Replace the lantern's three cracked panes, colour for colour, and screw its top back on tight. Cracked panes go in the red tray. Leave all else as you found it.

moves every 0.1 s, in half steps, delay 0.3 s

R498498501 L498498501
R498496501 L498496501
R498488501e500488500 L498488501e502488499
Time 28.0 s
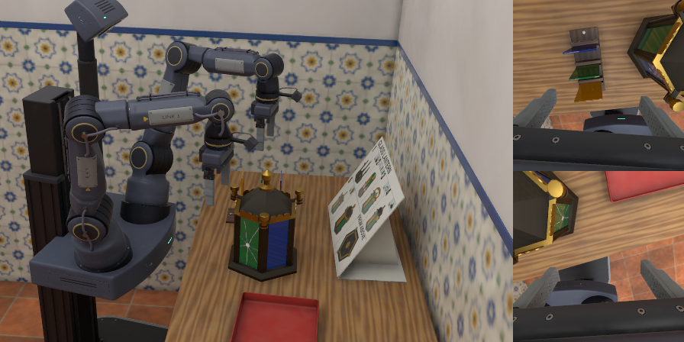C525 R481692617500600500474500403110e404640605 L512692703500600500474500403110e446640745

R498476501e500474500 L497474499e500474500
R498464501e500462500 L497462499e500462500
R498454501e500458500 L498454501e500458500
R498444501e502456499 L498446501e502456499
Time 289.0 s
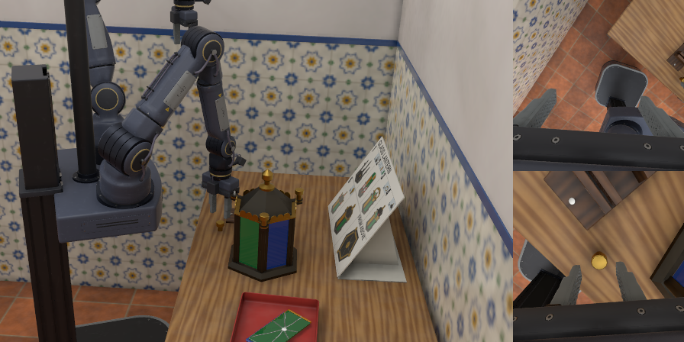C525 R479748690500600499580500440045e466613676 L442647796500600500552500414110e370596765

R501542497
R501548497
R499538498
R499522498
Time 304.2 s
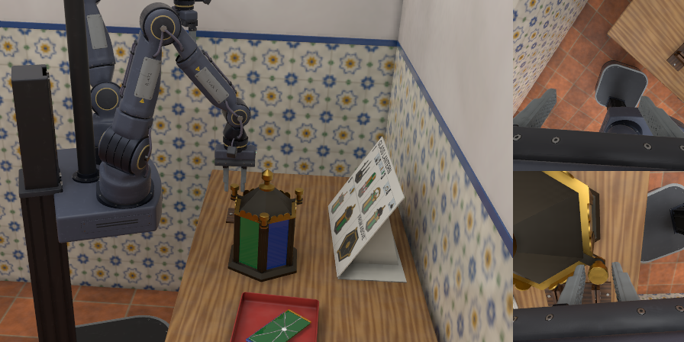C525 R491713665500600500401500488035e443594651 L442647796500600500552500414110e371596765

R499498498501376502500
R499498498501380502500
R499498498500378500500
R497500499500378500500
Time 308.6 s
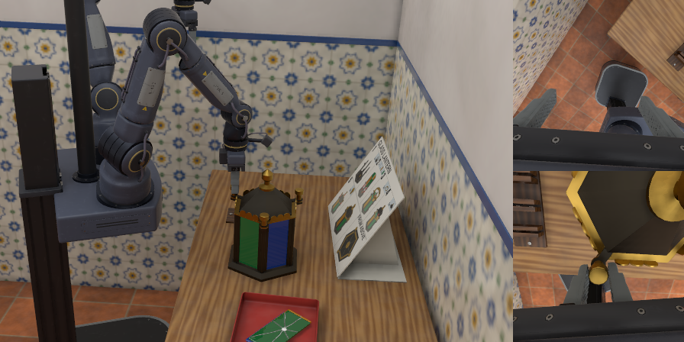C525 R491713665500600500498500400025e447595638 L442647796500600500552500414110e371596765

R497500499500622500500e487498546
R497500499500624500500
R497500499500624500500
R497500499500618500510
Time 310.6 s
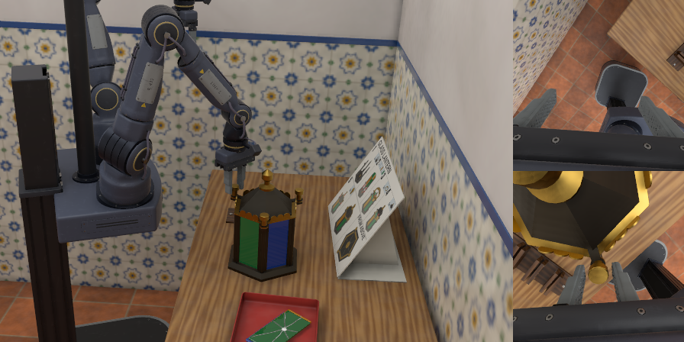C525 R491713665500600500437500422035e445594643 L442647796500600500552500414110e371596765

R497498499500378500500
R497498499500376500500
R497500499500376500500
R499500498500378500500
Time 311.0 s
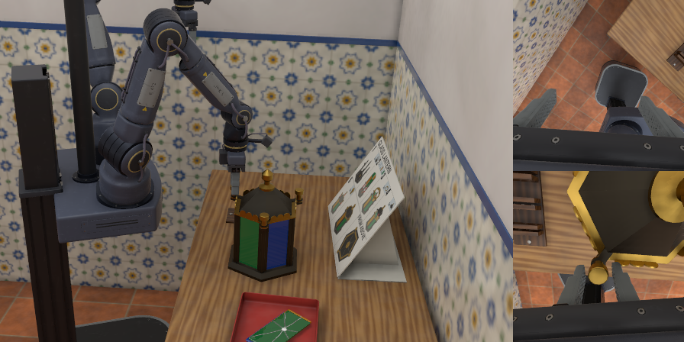C525 R491713665500600500522500403035e448595637 L442647796500600500552500414110e371596765

R497500499500378500500
R497498499500374500500
R497498499500376500500
R499498498500376500500
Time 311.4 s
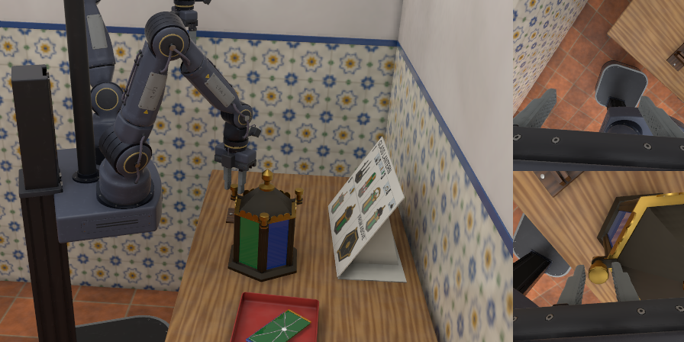C525 R491714665499600500590501456035e450597632 L442647796500600500552500414110e371596765

R499500498500376500500
R497500499502378499500
R497500499502376499500
R499498498500384500500
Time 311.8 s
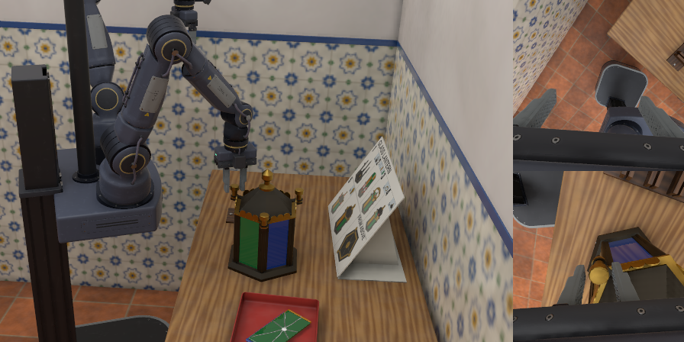C525 R491713665499600499590501544035e451598629 L442647796500600500552500414110e371596765

R499498498500428500500
R497498499500474500500
hold
hold
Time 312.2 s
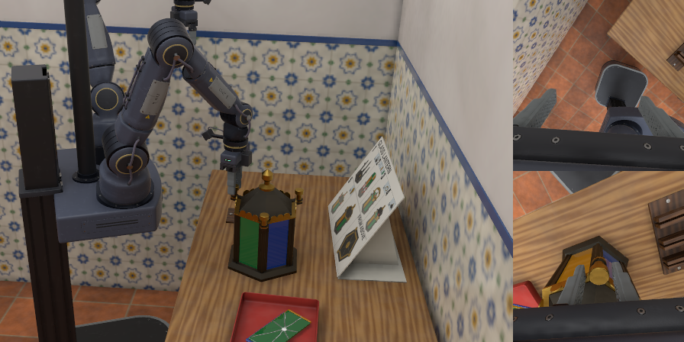C525 R491713665500600500523500597035e452599625 L442647796500600500552500414110e371596765

R499500498500500500479
hold
hold
hold
hold
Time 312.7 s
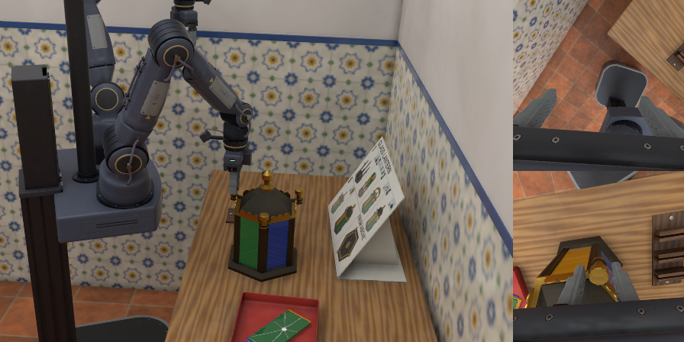C525 R491713665500600499512501599035e452599625 L442647796500600500552500414110e371596765

hold
R496498497500508500500
R496498497500546500500e495494512
R496498497500588500500
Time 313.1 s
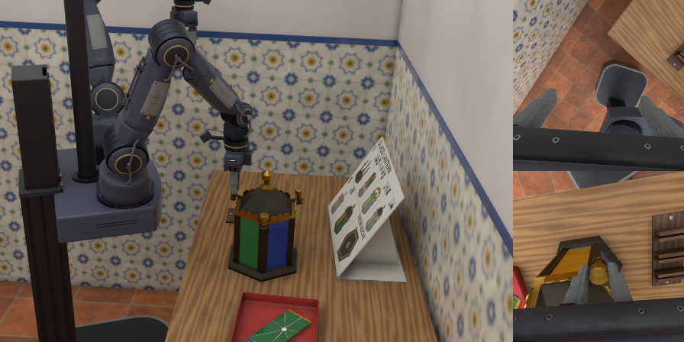C525 R491714665500600500512501599024e453599625 L442647796500600500552500414110e371596765

R497498499500608500500
R497498499500612500500
R497498499500614500500
R497498499500612500500
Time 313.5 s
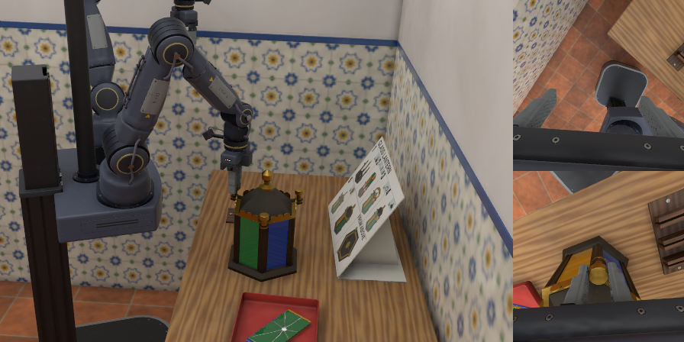C525 R491714665500600500542500591024e452598627 L442647796500600500552500414110e371596765

R496498497500614500500
R496498497500616500500
R496498497500614500500
R497498499500612500500
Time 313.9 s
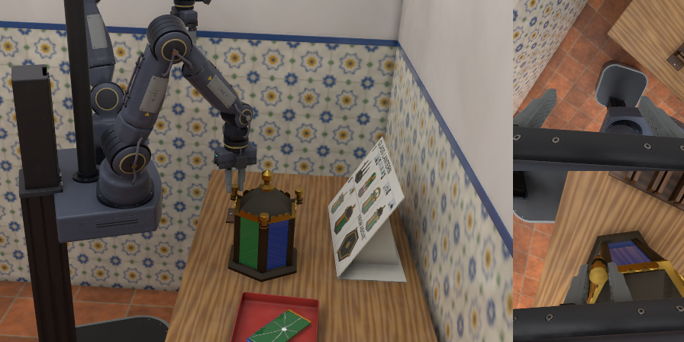C525 R491714665499600500595500532024e451597630 L442647796500600500552500414110e371596765

R497498499500612500500
R497498499500614500500
R497498499500614500500
R496498497500614500500
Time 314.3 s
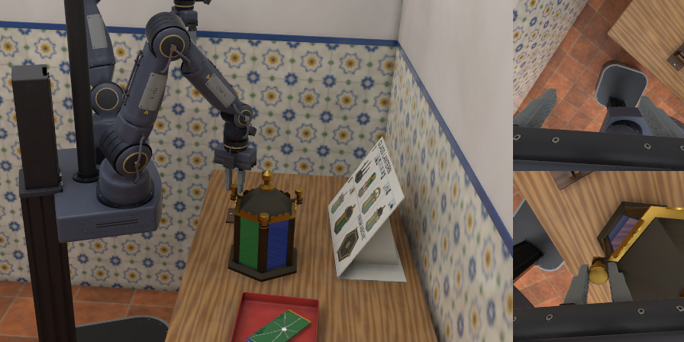C525 R491714665500600500588500452024e449596632 L442647796500600500552500414110e371596765

R496498497500614500500e490494529
R496498497500612500500
R497498499500612500500
R497498499500614500500
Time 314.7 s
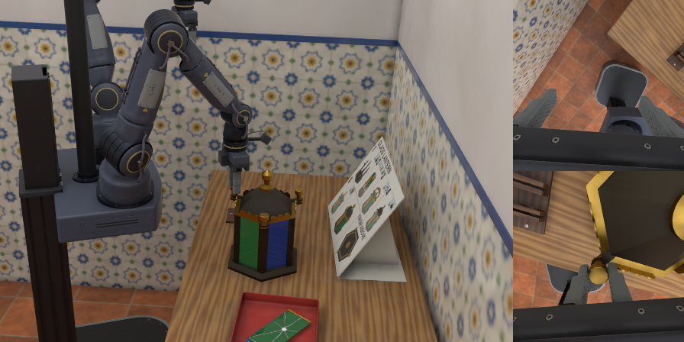C525 R491714665500600501524500403024e448595636 L442647796500600500552500414110e371596765

R497498499500614500500
R496498497500610500500
R496498497500590500500
R496498497500572500500
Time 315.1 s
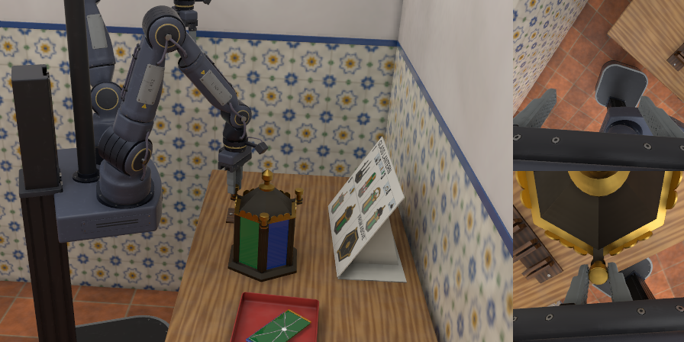C525 R491714665500600500445500416024e446594643 L442647796500600500552500414110e371596765

R497498499500562500500
R497498499500556500500
R497498499500536500500
hold
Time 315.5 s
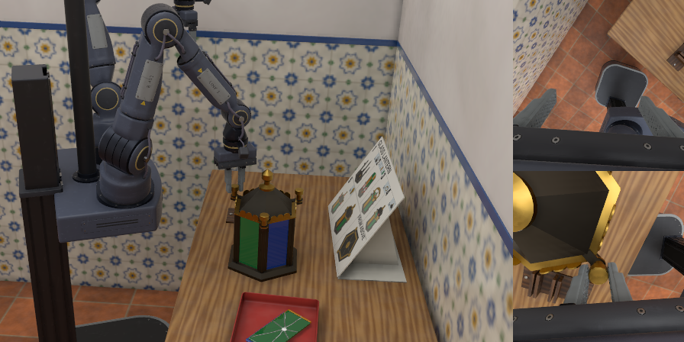C525 R491714665500600500405500468024e444594648 L442647796500600500552500414110e370596765

hold
R496498497500502500511
hold
hold
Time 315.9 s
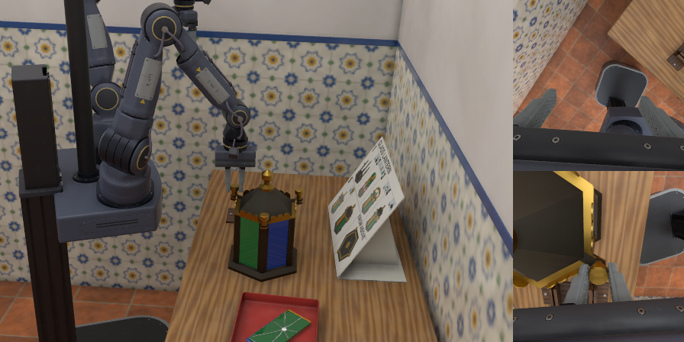C525 R491714665500600500400500494024e443594651 L442647796500600500552500414110e370596765

hold
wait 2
R502496499
R502474499
R497450499500496500503
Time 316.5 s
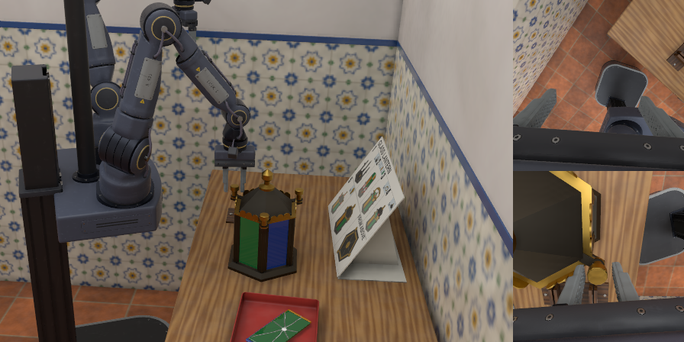C525 R490714665500600500400500495035e443594651 L442647796500600500552500414110e371596765

R490436503502482499500
R484432508500464500507
R476432514500440500500
R470436517500422500507
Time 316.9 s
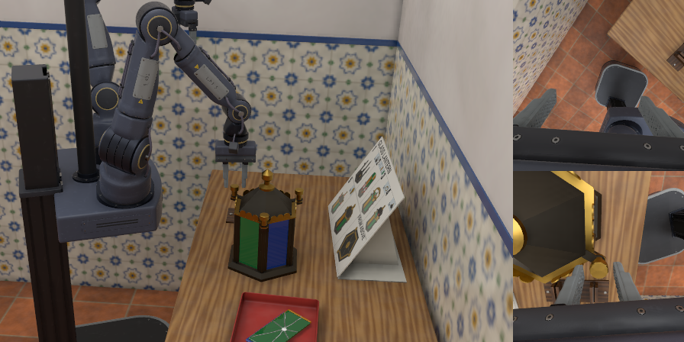C525 R491708665500600500400500494038e439593648 L442647796500600500552500414110e371596765

R467436518501412502500
R465436519499410503506
R466438521498414501500
R469446519500424500500
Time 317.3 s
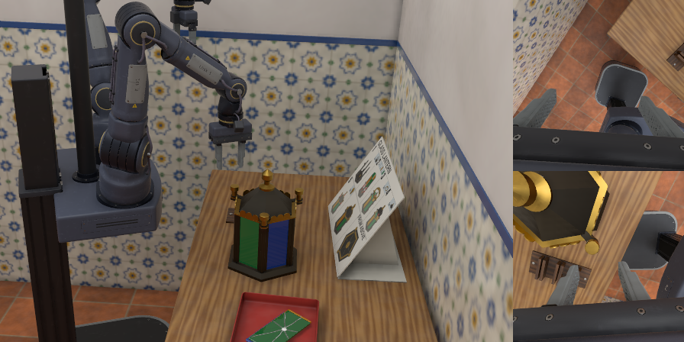C525 R486694667501600501411501455052e431592632 L442647796500600500552500414110e371596765

R478470513500444500500
R486494507501464502500
R492504502501482502500
hold
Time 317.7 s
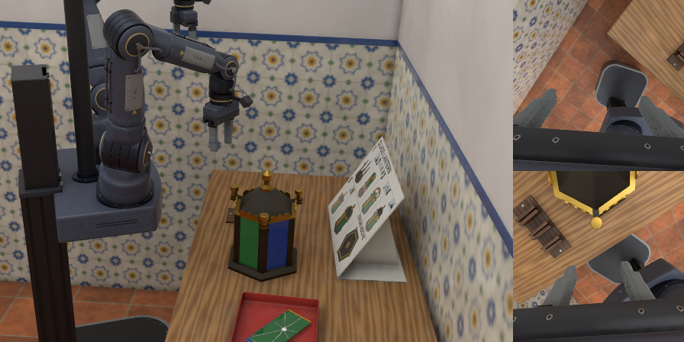C525 R480682672500600500453500412058e429594620 L442647796500600500552500414110e371596765

R497500499500500500500
hold
hold
hold
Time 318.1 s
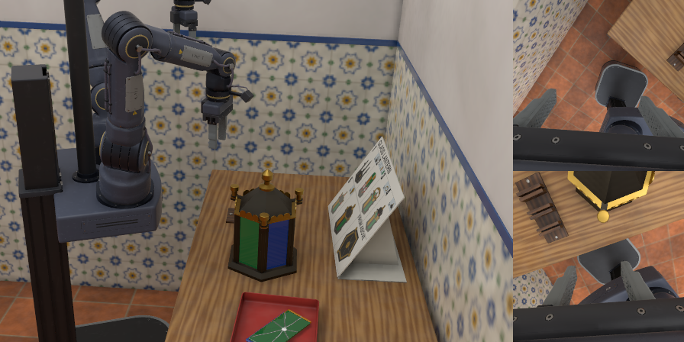C525 R478681673499600501469500405058e428594619 L442647796500600500552500414110e371596765

hold
hold
hold
hold
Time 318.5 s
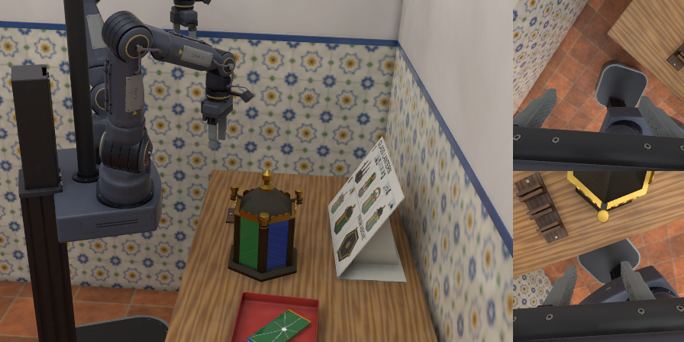C525 R478681673499600501469500405058e428594619 L442647796500600500552500414110e371596765

hold
hold
hold
hold
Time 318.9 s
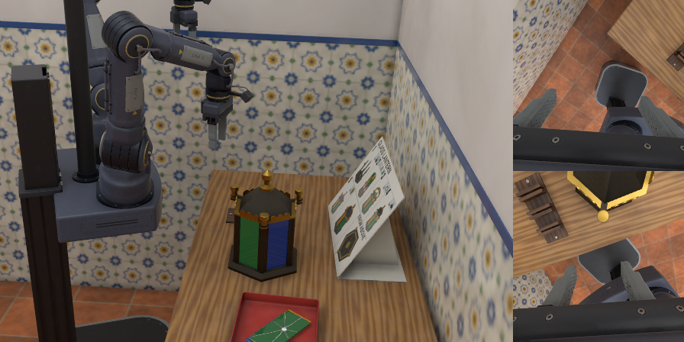C525 R478681673499600501469500405058e428594619 L442647796500600500552500414110e371596765

done
